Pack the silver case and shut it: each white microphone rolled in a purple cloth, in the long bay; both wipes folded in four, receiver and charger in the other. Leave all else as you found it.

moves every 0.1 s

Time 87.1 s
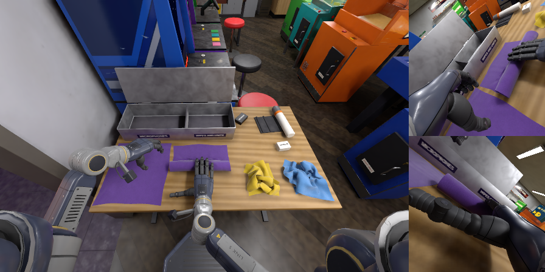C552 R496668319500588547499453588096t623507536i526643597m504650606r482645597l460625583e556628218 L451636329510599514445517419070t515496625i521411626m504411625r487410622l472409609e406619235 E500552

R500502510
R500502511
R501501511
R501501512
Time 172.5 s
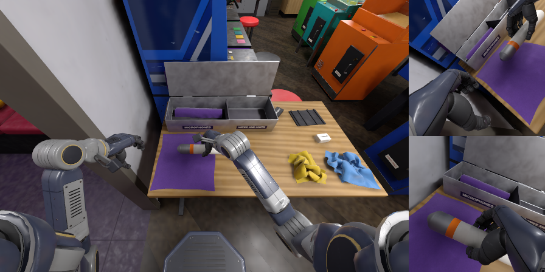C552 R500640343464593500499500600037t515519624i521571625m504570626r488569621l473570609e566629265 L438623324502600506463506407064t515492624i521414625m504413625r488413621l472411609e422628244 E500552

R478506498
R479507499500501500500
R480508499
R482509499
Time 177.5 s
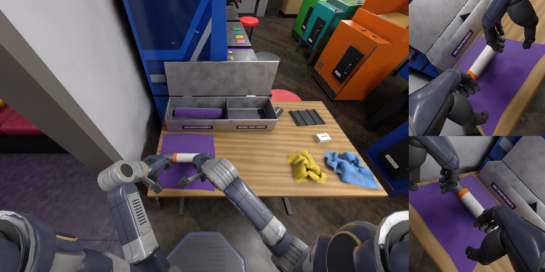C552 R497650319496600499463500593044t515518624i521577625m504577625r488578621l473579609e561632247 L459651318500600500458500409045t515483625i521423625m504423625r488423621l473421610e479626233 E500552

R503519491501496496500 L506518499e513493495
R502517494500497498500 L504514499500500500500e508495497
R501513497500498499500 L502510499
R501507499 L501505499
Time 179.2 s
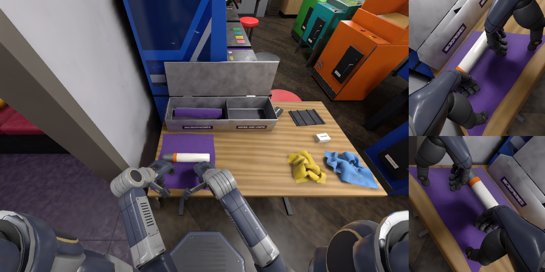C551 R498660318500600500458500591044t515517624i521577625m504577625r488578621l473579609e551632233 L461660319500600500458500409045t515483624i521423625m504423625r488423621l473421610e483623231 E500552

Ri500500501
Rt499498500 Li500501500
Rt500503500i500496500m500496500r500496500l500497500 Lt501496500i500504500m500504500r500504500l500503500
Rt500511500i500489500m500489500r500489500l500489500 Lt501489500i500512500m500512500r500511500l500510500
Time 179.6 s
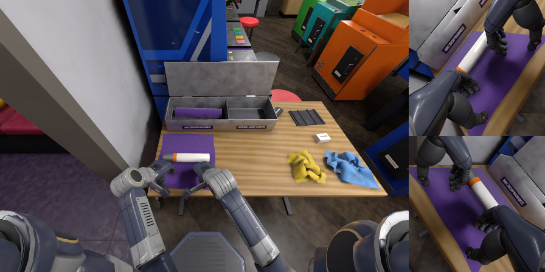C551 R498660318499600500458500591044t515517624i521576626m504576625r488577621l473579609e551632233 L462660319500600500458500409045t514483624i521424625m504424625r488424621l473421610e483623231 E500552

Rt500504500i500497500m500499500r500494500l500494500 Lt501498500i500501500m501500500r500505500l500505500
Rt501510499i500495499m500500499r500495500l500495500 Lt501492499i500503500m500501500r500504500l500505500
Rt501513497i499491498m500498499r500496500l500496500 L499505500t501488498i500506499m500501499r500503500l500504500
R500505500500500499500 Lt501487498m500504499
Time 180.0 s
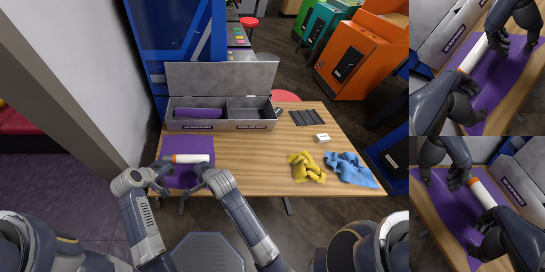C551 R498660317499600500458500591034t515523624i521572625m504573625r488569621l473571610e551632233 L462660319500600500458500409035t515477624i521428625m504428625r488430621l473428610e483623231 E500552

hold
Rt500504499m500498500r500498500l500498500 Lt500495499i500506499m500503500r500502500l500502500
Rt500502500i500494499r500498500l500498500 Li500506499r500502500l500502500
Rm500499500 Lm500503500r500502500l500502500
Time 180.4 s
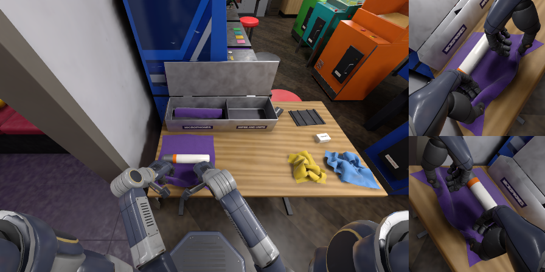C552 R498660318499600501458499591017t516535622i521568625m504567624r488565621l473567610e551632232 L462660319501600501458501409018t516465622i521431625m504433624r488435621l473433610e484623230 E500552

Rt500502500i500494499m500498500r500498500l500498500 Lt500498500i499506500r500502500l500502500
Ri499494499 Lm500502500r500502500l500502500
Rt500502500m500498500r500498500l500498500 Lt500498499i499506499r500502500l500502500
Ri499494499 Lt500497500i500507499m500502500r500503500l500503500
R502504498t500502500i500493499m500499500r500498500l500498500 Lt500499500i500506499
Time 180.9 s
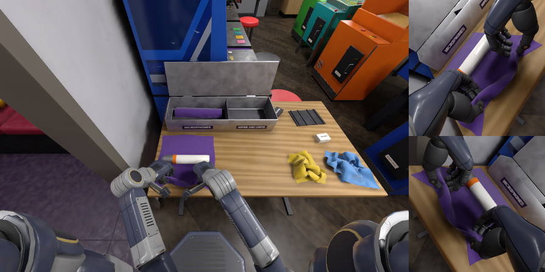C552 R498660318499600501458499591013t516538622i521566625m504565624r488562621l473564610e551632232 L462660319501600501457501410013t516462622i521434625m504435624r488438621l473436610e484623230 E500552

Rt500501500m500499500
Rt500499500i500494499 Lt500502500m500501500r500501500l500501500
Rt499497501i499496500r500499500l500499500 Lt500503501i499503500r500501500
Rr500499500
Rt500506498i499492498m500498499 Lt500494499i499507499m500502500
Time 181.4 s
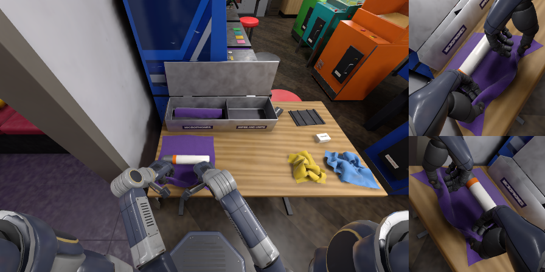C551 R498660317499600501458499591013t516536623i521564625m504564624r488560621l473562610e551632232 L462660319501600501457501410013t516464623i521435625m504437624r488440621l473438610e484623231 E500552

Rt502516494i499487496m500495499r500499500l500499500 L497504498t501484495i499512497m500504499r500501500l500501500
Rt502518493i499485496m500494499 Lt502482493i499514496m500506499l500502500
Rt501512495r500498500l500498500 Lt502486494i499513496m500505499r500502500l500503500
Rm500497499 Lm500504499r500503500
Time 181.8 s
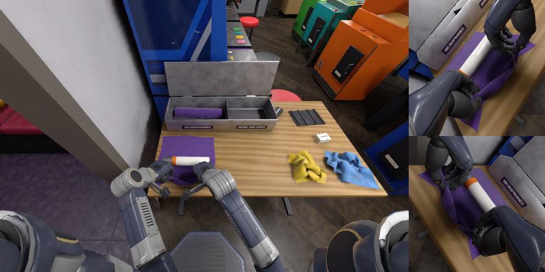C552 R498660317499600501458499591000t516547619i521559624m504559623r488559621l473561610e551632232 L462661319501600501457501410000t516453620i521441624m504443623r488442621l473440610e484623230 E500552

Rt501509496i499489496m500497499r500497500l499497500 Li500511497m500503499l500502500
Rt501510496i499488496m500496499 Lt501490495m500503499r500502500l500502500
Lt501489495i500512496r500502500
R502503499r500499500l500499500 Li499512496m500503499l500502500
Rt501510496i500487496r500498500l500498500 L498502498499500501500
Rm500497499 Lt501489495
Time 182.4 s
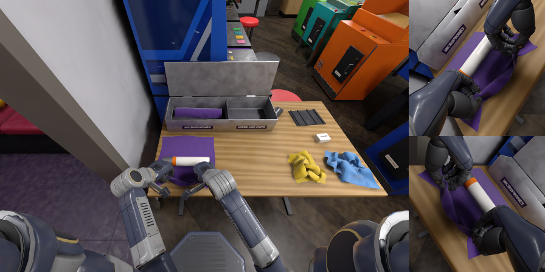C552 R498660317499600501458499591000t516548620i521559625m504556623r488555621l472557610e551632232 L462660318501600500457501410000t516453620i522441625m504444623r488445621l473443610e484623230 E500552

Rt501511495i499486495m500497499 Li499513496r500501500
Rm500497500r500499500l500499500 Lt501488495
Rt502511495l500499500 Ll499501500
Ri499486495r500499500 Li498513495m500504499r500501500
Rr500499500l500499500 Lt501487494i498514495
Ri499485495m500498499r500499500l500499500 Lr500501500l500501500
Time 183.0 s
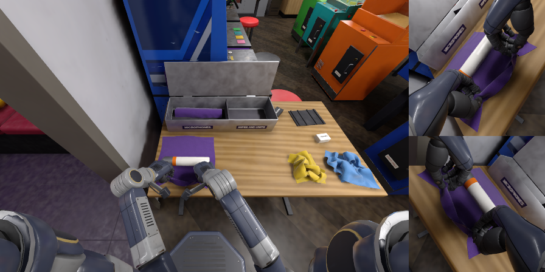C551 R498660317499600500458499591000t515549620i521559625m504553623r488553621l472555610e551632232 L462660318501600500457501410000t516453620i521441625m503445624r488446621l472444610e484623231 E500552

Rt502511495r500499500 Lm501504499
Rt502512495l500499500 Lr500501500
Rr500499500
Ri500484494l500499500 Lt502486494l500501500
Rm500498500r500499500 Li499515495
Rt503512494
R501503498t502513494l500499500 L498502499m500505498r500501500
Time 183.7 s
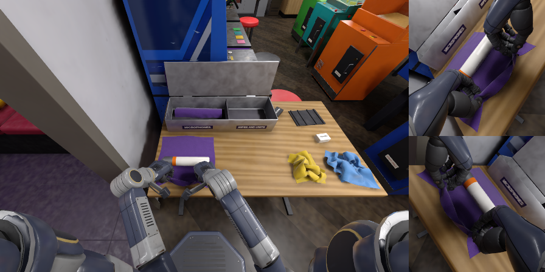C551 R498660317499600501458499591000t516549620i523558626m504552623r488552621l472554610e551632232 L462660318501600500457501410000t516453621i521441626m504445624r488448621l472446610e483623230 E500552

R501501497r500499500 L498501498t502485493
R501499497m501498499 L498499497l500501500
R501497496i497484494l500499500 L499496496i499516494
R501496495 L500496495
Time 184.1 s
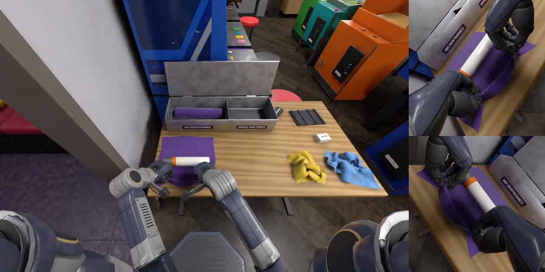C552 R499659316500600500458500591000t515549620i521558626m505551623r488551621l472553610e551632231 L462659317500600500457500410000t516453621i522441626m504445624r488448621l472447610e484622230 E500552

R500497495m500498499 L500497495m501505498r500501500
R500498495r500499500 L500498495
R500499495i499483493 L501499495
R500499495e494497492 L501500495
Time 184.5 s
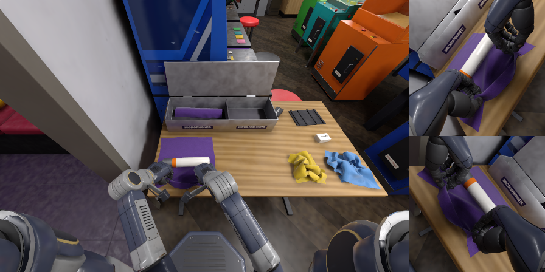C552 R499659314500600500458500591000t515549620i520558626m504551623r488550621l472552610e550631228 L462659315500600500457500410000t517453621i522442626m505446625r488449621l472447610e485621229 E500552

R501499495e493497491 L500500494
R501499495 L500499494
R500500494 L501499494
R500500494 L501499494
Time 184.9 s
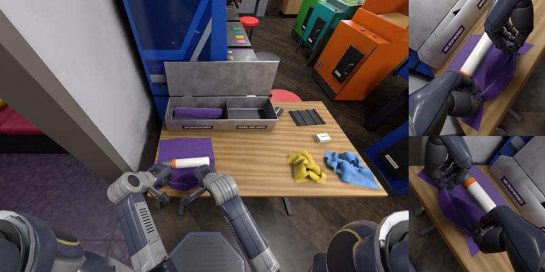C552 R499659312500600500458500591000t514549620i520558626m504552623r488550621l472552610e547630225 L462659313500600500458500409000t517453621i522442626m505446625r488449621l472447610e487620227 E500552

R500500494 L500500494e506496499
R500499494 L500500495
R501499494 L500499494
R500500494 L500499494
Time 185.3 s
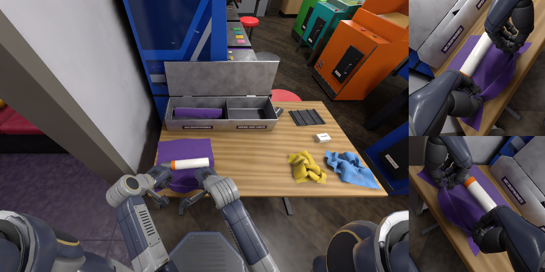C552 R499658310500600500458500591000t514549620i520558626m504552623r488550621l472552610e546629221 L462658311500600500457500409000t517453621i522442626m505446625r488449621l472447610e489618226 E500552

R500500494 L500500494
R501499494 L500500493e507494499
R500499493i500483494 L500499493e510492500
R500500493 L500499493e508494499
